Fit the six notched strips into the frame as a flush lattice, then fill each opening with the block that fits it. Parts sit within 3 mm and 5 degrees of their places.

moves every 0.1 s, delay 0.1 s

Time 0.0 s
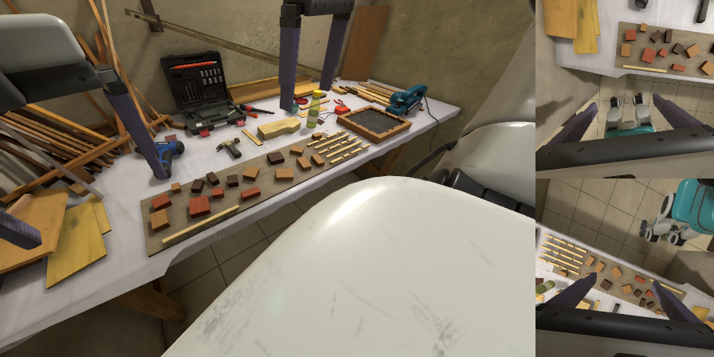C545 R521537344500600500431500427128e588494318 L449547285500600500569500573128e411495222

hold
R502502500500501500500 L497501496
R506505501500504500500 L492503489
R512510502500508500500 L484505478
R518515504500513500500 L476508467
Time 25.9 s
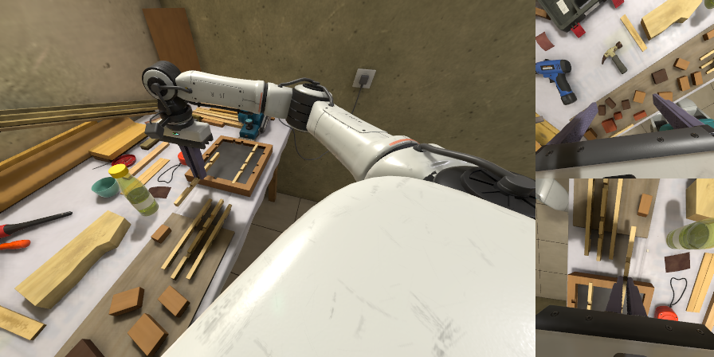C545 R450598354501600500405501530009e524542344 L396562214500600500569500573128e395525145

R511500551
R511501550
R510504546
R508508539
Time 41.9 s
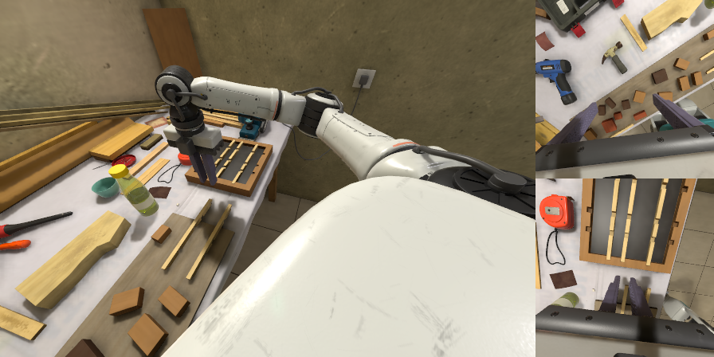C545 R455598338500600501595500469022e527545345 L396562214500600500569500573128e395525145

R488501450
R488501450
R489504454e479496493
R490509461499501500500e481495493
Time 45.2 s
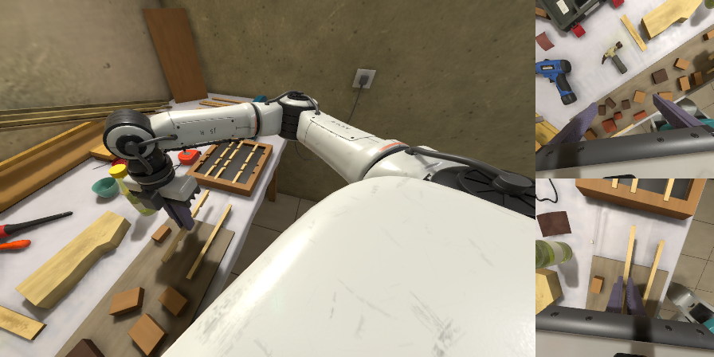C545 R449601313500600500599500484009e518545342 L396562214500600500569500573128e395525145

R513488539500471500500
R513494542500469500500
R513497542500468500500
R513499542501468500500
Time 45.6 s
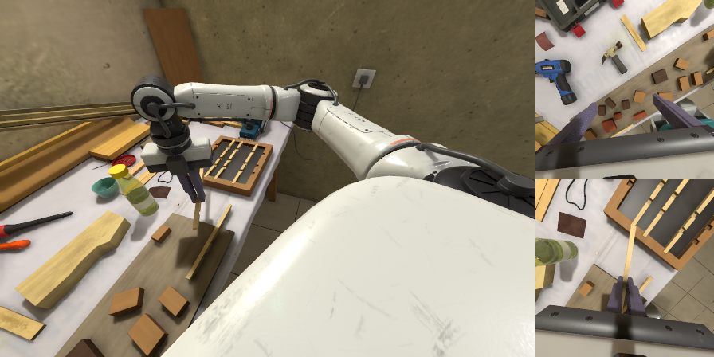C545 R455598330500600499596500529009e528542345 L396562214500600500569500573128e395525145

R513500542501468500500
R513501542501468500500
R513501542500468500500
R513500542500468500500
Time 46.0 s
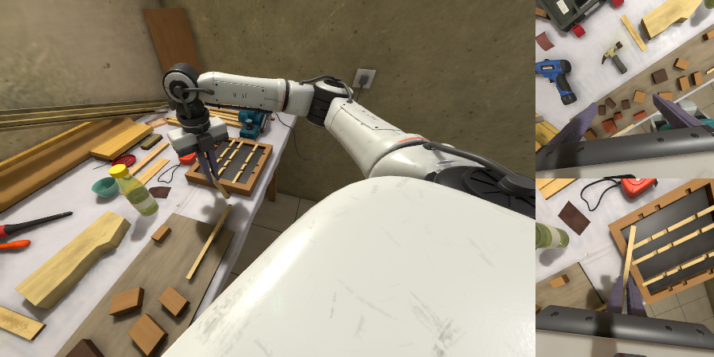C545 R461598349500600499571500570009e535541347 L396562214500600500569500573128e395525145

R513501541500469500500
R512504538501471500500
R510508533501475500500
R506512521501484500500
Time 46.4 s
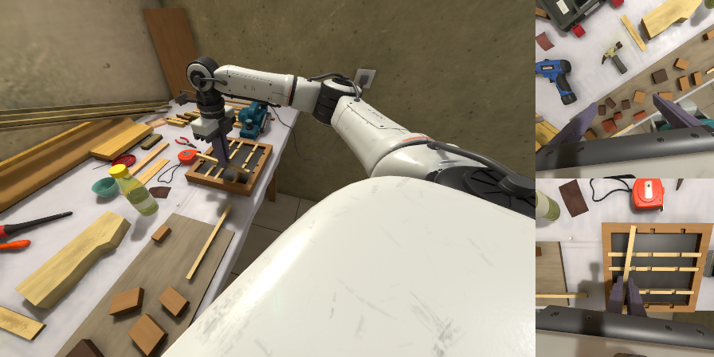C545 R466600365501600499536500593009e538541347 L396562214500600500569500573128e395525145

R502513508
R500509501500498500500
hold
hold
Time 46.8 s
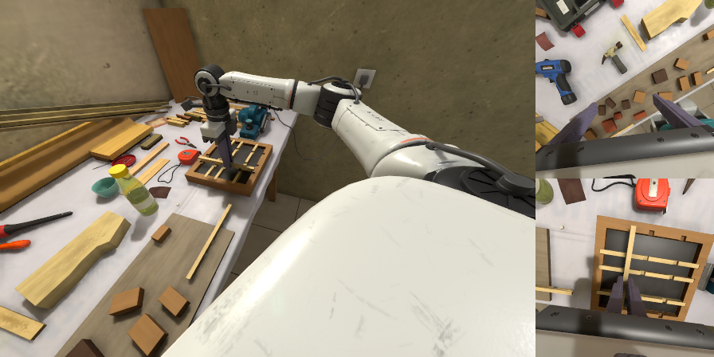C545 R467603367501600499530500595009e538543347 L396562214500600500569500573128e395525145

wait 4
R500504500501501500500
R500508500
R501509501
R501507501
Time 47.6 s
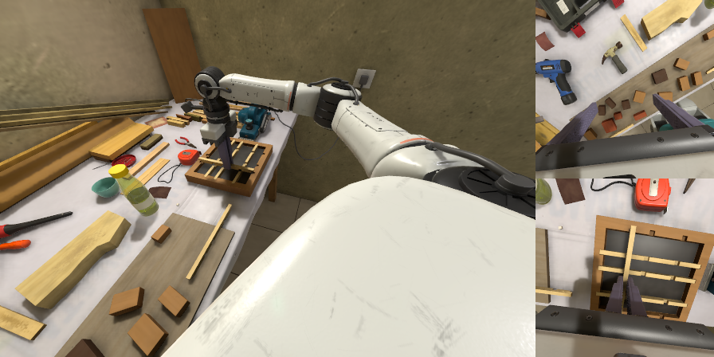C545 R467605367501600500531500595009e539543347 L396562214500600500569500573128e395525145

R500506500
R500505500
R500505500
R500506500
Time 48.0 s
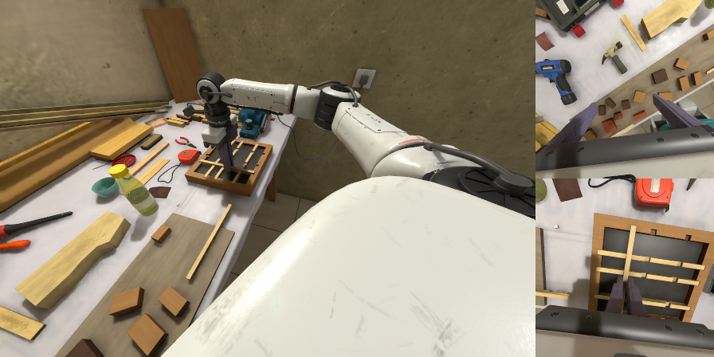C545 R467608368501600500531500595009e539544347 L396562214500600500569500573128e395525145

R500504500
R500503500
hold
hold
R500503500500500500510
R500503500500500500509
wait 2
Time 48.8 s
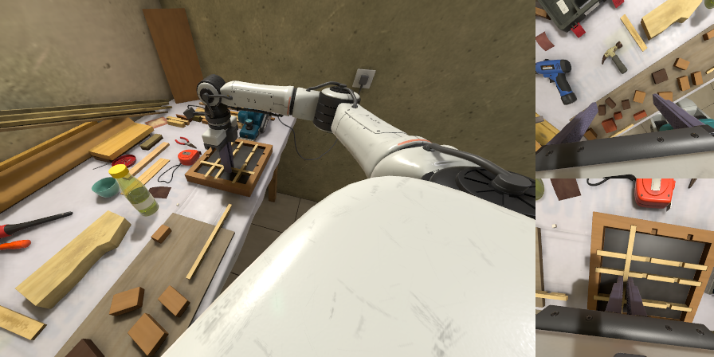C545 R467609368501600500531499595009e539545347 L396562214500600500569500573128e395525145

hold
hold
R500493500
R500481500
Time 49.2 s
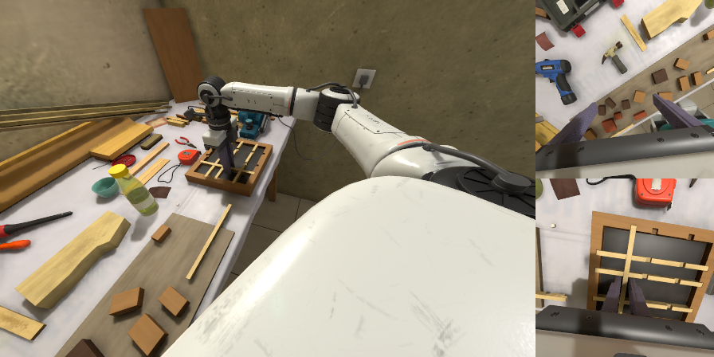C545 R467609368501600500531500595018e539545347 L396562214500600500569500573128e395525145

R500479500
R500489500
hold
R500500500
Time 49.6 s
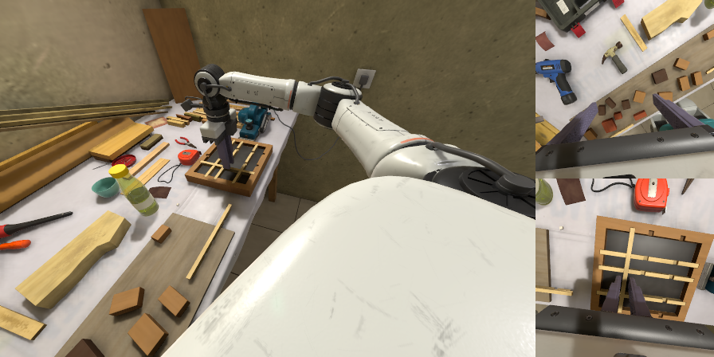C545 R467603368501600500531500595018e539543347 L396562214500600500569500573128e395525145

hold
R501500504
R503501510
R503503511
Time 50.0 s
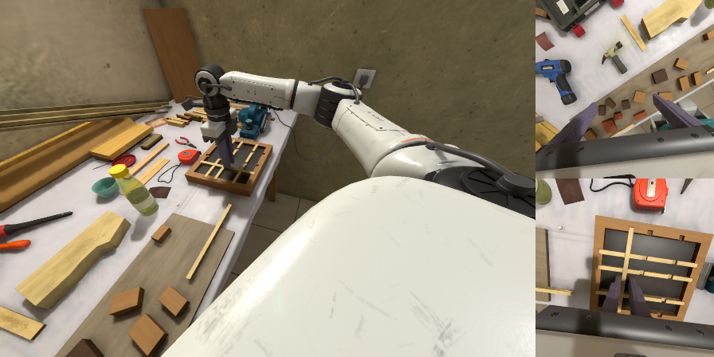C545 R468603369501600500531500595018e539542347 L396562214500600500569500573128e395525145

R502505506
R501507501
R500507500
R500506500
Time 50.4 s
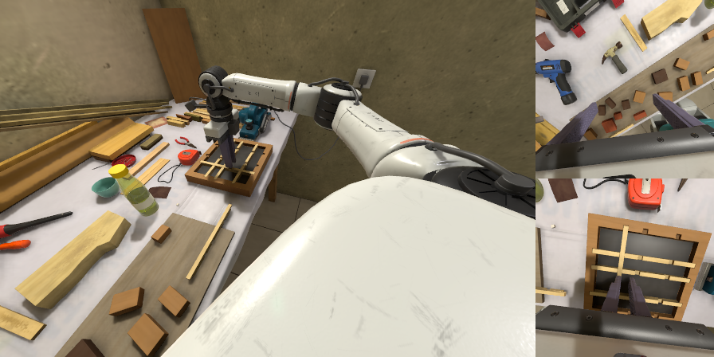C545 R468606371501600500531500595018e539543347 L396562214500600500569500573128e395525145

hold
hold
R500493500
R500485496500498500500
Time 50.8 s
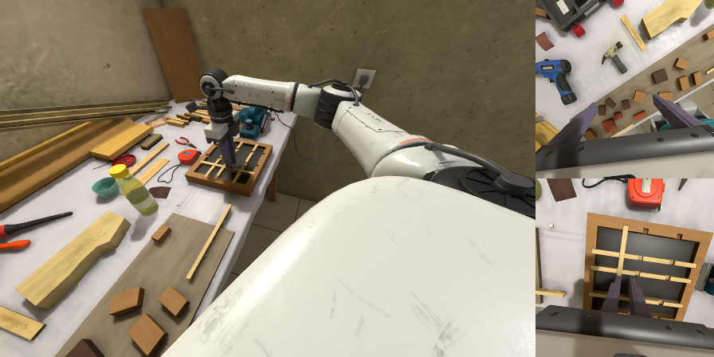C545 R468605371501600500531500595018e539543347 L396562214500600500569500573128e395525145

R499481482500488500500
R499484468500478500504
R498490461500472500500
R498496458500470500500
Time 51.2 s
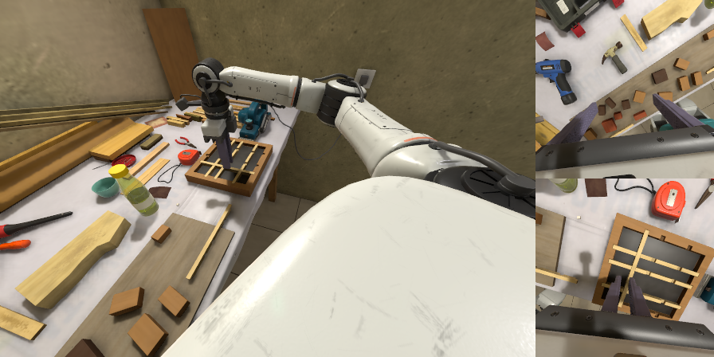C545 R467599359500600501503499600018e541541347 L396562214500600500569500573128e395525145

R498499456499469500500e501499500
R499500456499470499500e498499500
R499500457499470499500e496499500
R498500457499470500500
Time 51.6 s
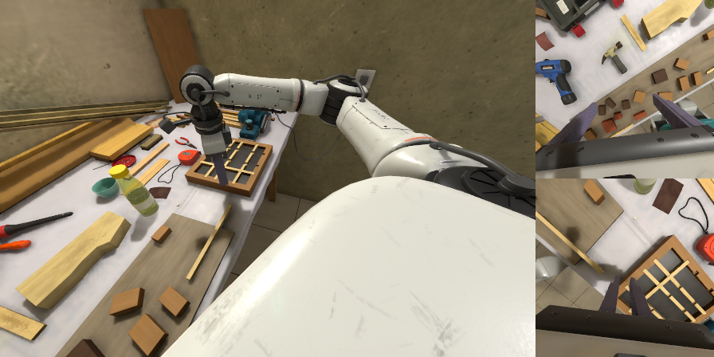C545 R467598340500600501457499590022e541541347 L396562214500600500569500573128e395525145

R497500457499470500500
R498500457499470500500
R499501457499470500500
R498503457499470500500
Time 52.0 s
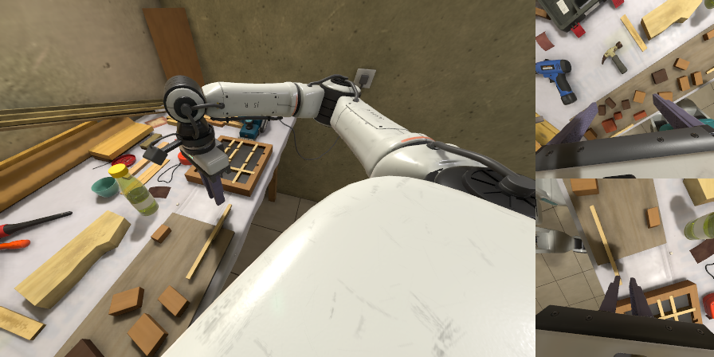C545 R466598321500600501421499562022e536541347 L396562214500600500569500573128e395525145

R498507461499473499500
R499510467500477499500
R499513480500486500500
R500514492499495500500
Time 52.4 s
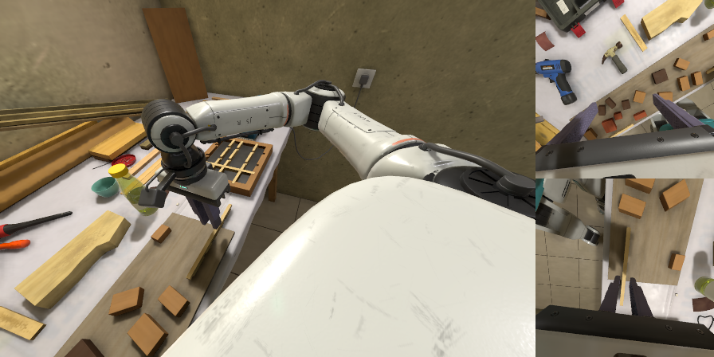C545 R465602307500600501405500532022e529544345 L396562214500600500569500573128e395525145

R500509499499499500500
hold
hold
hold
R500509502500499500500
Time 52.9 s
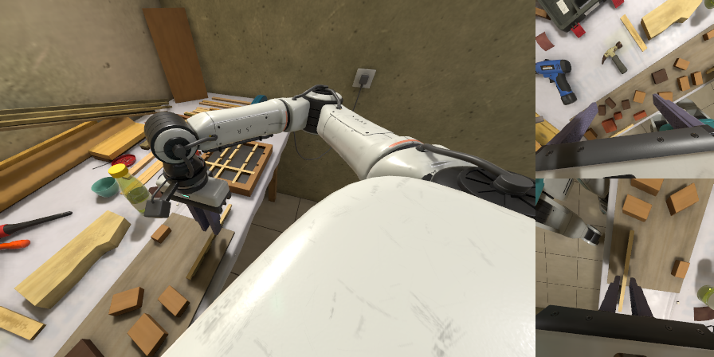C545 R465604307500600500405500531022e529545345 L396562214500600500569500573128e395525145

R501517503
R501518502500499500500
R500513501
R500507501
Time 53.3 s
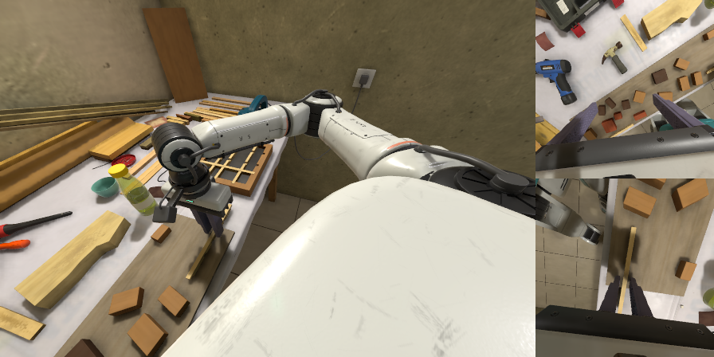C545 R465611308500600500405500530022e530548345 L396562214500600500569500573128e395525145

hold
hold
R500500500500500500478
hold
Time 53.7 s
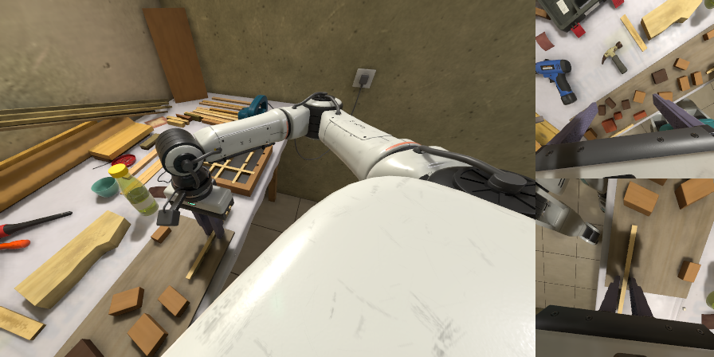C545 R465612308500600500405500530022e530548345 L396562214500600500569500573128e395525145

hold
hold
hold
hold
R500490500
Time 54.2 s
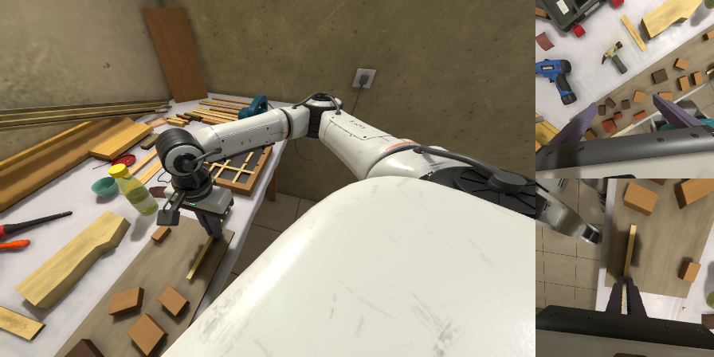C545 R465612308500600500405500530009e530548345 L396562214500600500569500573128e395525145

R500480502500502500500
R501472513500509500500
R502469527500518500500
R502477539500525500500
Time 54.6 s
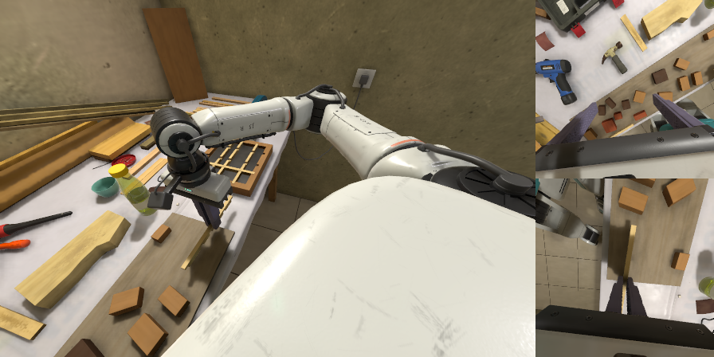C545 R466601314500600500410500543009e533543346 L396562214500600500569500573128e395525145

R503488546500529500500e519491503
R503495549500531500500e517494502
R503498549501532500500e514497501
R503500548501532500500e511498501
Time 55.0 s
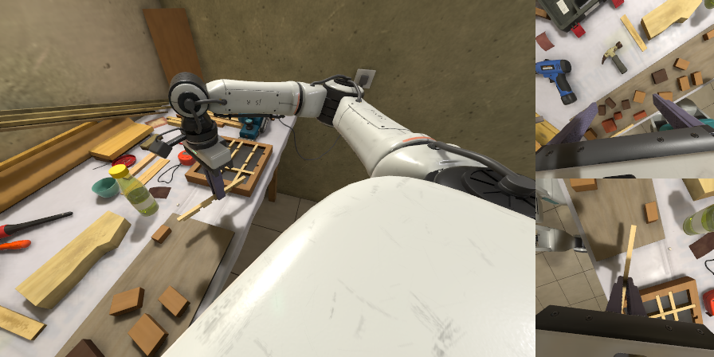C545 R467598335500600499439501579009e540542347 L396563214500600500569500573128e395525145

R503500548501531500500
R503500548501531500500
R503499549501531500500
R503500548501531500500
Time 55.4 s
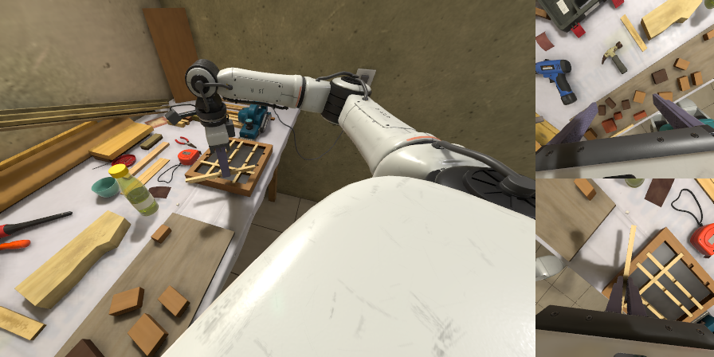C545 R469598356501600499482501598009e542540347 L396562214500600500569500573128e395525145

R503501547501531501500
R502504544501529501500
R502507539501525500500
R501512524501515500500
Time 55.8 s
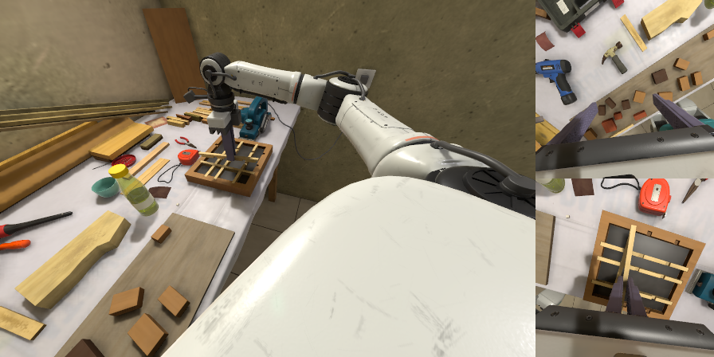C545 R470599375500600499526501597009e539540347 L396562214500600500569500573128e395525145

R500514509501505500500
R500509501
hold
R500501500500500500500
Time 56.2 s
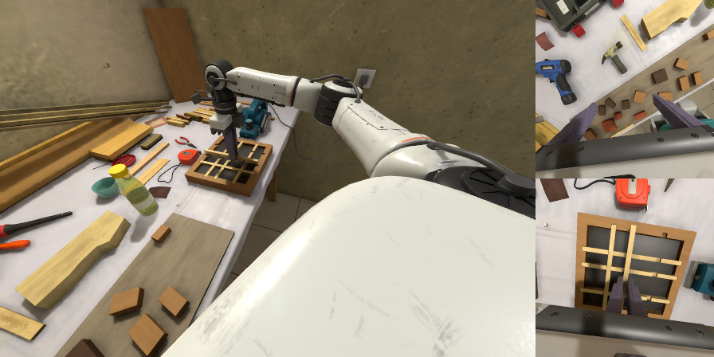C545 R470603377500600500530500595009e539542347 L396562214500600500569500573128e395525145

hold
hold
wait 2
R499502499
R499505499501500499500
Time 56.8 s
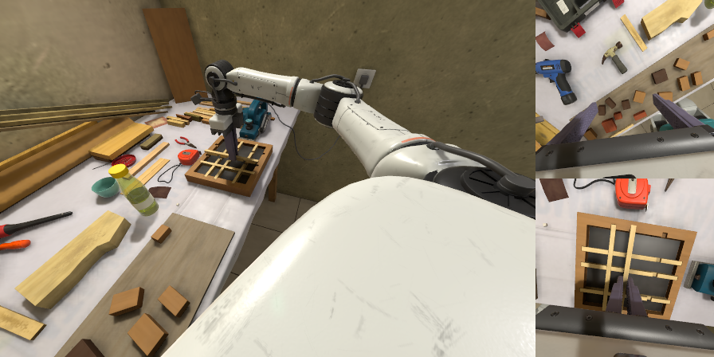C545 R470603377500600500530500595009e539542347 L396562214500600500569500573128e395525145

R500506499
R500505500500500500500
R500505500
R500506500
